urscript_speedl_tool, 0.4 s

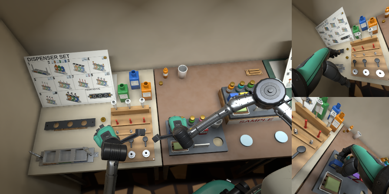R 73 972 372, 0 100 1, -8 -1 100, 24, tips 15 27 124, 24 66 125, 6 66 125, -10 40 66, -21 39 59. L -174 815 271, -1 100 0, 53 1 -85, 96, tips 15 12 123, 21 -106 124, 4 -106 125, -13 -107 122, -28 -104 102. Base. Camera 1056, -5 87 50, 100 6 0

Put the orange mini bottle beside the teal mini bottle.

speedl(in_tool([-0.001, 0.002, -0.161, 0.00, 0.00, 0.00]), a=5) # right
rq_move(191) # right
set_thumb([0.000, 0.000, 0.000]) # right
set_index([0.000, 0.000, 0.000]) # right
set_middle([0.000, 0.000, 0.000]) # right
set_ring([0.000, 0.000, 0.000]) # right
set_little([0.000, 0.000, 0.000]) # right
speedl(in_tool([0.000, 0.000, 0.000, 0.00, 0.00, 0.00]), a=5) # left
rq_move(0) # left
set_thumb([0.000, 0.000, 0.000]) # left
set_index([0.000, 0.000, 0.000]) # left
set_middle([0.000, 0.000, 0.000]) # left
set_ring([0.000, 0.000, 0.000]) # left
set_little([0.000, 0.000, 0.000]) # left
set_base([0.000, 0.000, 0.000])
